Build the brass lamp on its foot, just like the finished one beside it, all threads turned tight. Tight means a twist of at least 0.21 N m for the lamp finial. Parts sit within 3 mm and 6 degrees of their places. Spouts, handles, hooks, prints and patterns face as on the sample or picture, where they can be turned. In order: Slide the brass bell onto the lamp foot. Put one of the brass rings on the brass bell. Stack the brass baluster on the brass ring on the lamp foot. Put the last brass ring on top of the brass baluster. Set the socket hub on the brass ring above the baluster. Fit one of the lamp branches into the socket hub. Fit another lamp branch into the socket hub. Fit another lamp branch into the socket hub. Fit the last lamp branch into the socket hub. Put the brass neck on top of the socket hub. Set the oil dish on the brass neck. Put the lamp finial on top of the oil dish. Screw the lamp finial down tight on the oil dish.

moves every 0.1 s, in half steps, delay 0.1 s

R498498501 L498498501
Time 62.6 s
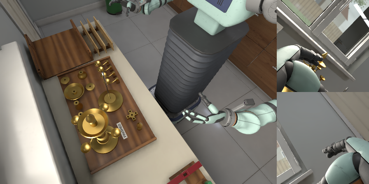C561 R480632445461489409417462540081t513490603i518589604m503590605e574639516 L551628308429491570569509572081t513510603i518411604m503411605e662617323

B500500505
B500500517
B500500534
L501496502 B500500548
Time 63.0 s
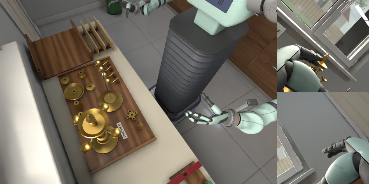C561 R479632441464489407416462537081t513490603i518589604m503590605e572639516 L556628307427491567567509574081t513510603i518411604m503411605e664617324

R501498502 B500500559
B500500565
B500500567
B500500563
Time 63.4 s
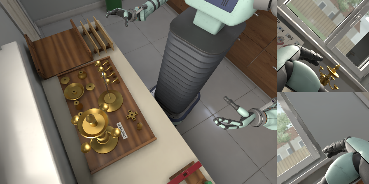C561 R479632417484489402410461519081t513490603i518589604m503590605e553639509 L582628302414491551550509586081t513510603i518411604m503411605e686617343

B500500556
B500500543
B500500528
B500500512
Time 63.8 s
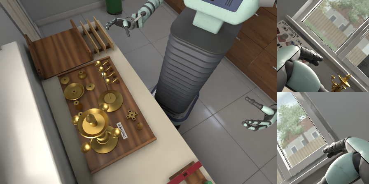C561 R482632402498489401408461507081t513490603i518589604m503590605e542639503 L599628301408491538538509592081t513510603i518411604m503411605e696617356

hold
hold
B500500500
R498508501e497508502 L498508501e504498491
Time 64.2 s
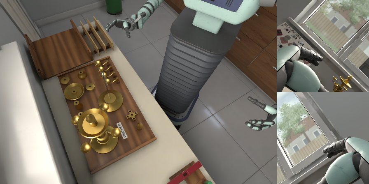C561 R482632401498489401408461506081t513490603i518589604m503590605e542639503 L599628301408491538537509592081t513510603i518411604m503411605e697617356

R498526501e493520504 L498524501e506500483
R499540498e489532504 L499540498e505510481
R499548498e489534504 L499548498e502518480
R497548499e490534503 L499546498e501520483
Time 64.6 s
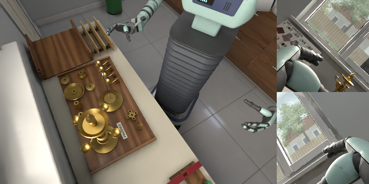C561 R482641401498489401408462506081t513490603i518589604m503590605e540645503 L599637301408491538537509592081t513510603i518411604m503411605e697619352

R498538501e491532505 L500538500e502520485
R501534502e493532504 L499536503e503520486
R501530502e493532504 L499530503e502516485
R498520501e494528506 L499518503e505508485
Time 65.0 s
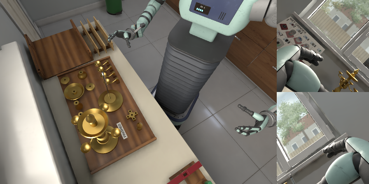C561 R482649401498489401408462506081t513490603i518589604m503590605e538651504 L599645301408491538537509592081t513510603i518411604m503411605e698623350

R498506501e496514505 L498502501e504496488
Le500492493
hold
hold
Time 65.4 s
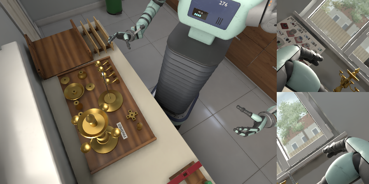C561 R481651401498489401408462506081t513490603i518589604m503590605e537654505 L599646301408491538537509592081t513510603i518411604m503411605e698623347

hold
R488484484508504498500t500504501i500497501m500496500
R475468466517506494500t500509501i500491501m500491500
R467458452525508492500t500511501i500489501m500488500
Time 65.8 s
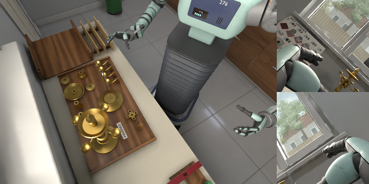C561 R480649398496493400408462506081t513492604i518587605m503588605e539656503 L599646301408491538537509592081t513510603i518411604m503411605e698623347

R460452445529508490500t500513500i500488500m500488500
R457454444532508488500t500508500m500493500e545568314
R452462447534510487500t500511500i500494500e486544345
R443470455534514487500t500502500i500499500m500498500e439528383
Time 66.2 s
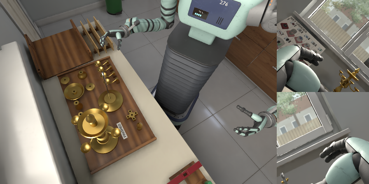C561 R470639385491519402405469503055t513506605i518573605m503575605e549672465 L600646301408491538537509592081t513510603i518411604m503411605e698623347

R436476459534514487500t500507500i500496500m500497500e408514413
R430486465534514487500t501521497i500486499m500492499e389502439
R427496472534514487500t500501500i500499500m500499500e383490461
R426510481532514488500t500494500i500502500m500499500e388482481
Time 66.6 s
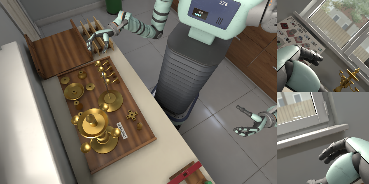C561 R455638377485544411403478506035t513520604i518564605m503570605e526673451 L599646301408491538537509592081t513510603i518411604m503411605e698623347

R426522493532512488500e407478486
R430538504533512485500e434480484
R436550513533512485500
R441560522532512488500
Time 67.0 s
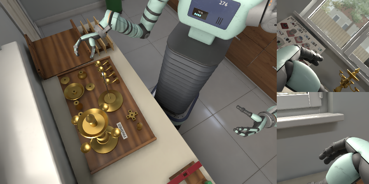C561 R439647377484566426401487510049t513509604i518570605m503571605e510669448 L599646301408491538537509592081t513510603i518411604m503411605e698623347

R446568527532512488500
R451574534531512486500
R455580538529510487500
R461584540528510488500e485494514
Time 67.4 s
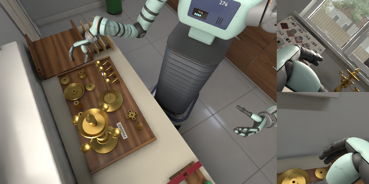C561 R428664384486582445401494516050t513508604i518570605m503571605e505667448 L599646301408491538537509592081t513510603i518411604m503411605e698623347

R465588539525510487500e486494515
R471590536522508489500
R475588529518506491500
R484572516513504495500
